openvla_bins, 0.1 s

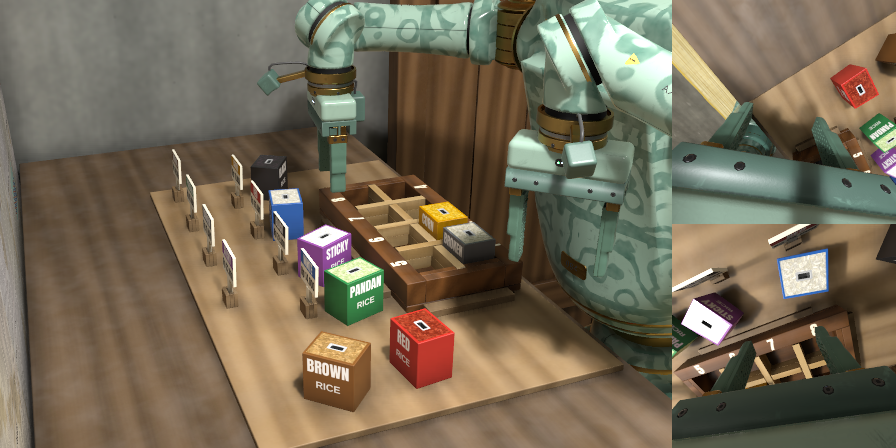R -6 -73 1168, 1 91 42, -21 -41 89, 74. L 225 31 830, 0 91 42, -91 -17 38, 74. Base. Camera 541, -1 -91 -42

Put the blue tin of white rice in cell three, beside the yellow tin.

114 128 134 129 132 129 171 128 128 128 128 128 128 171 128 128 128
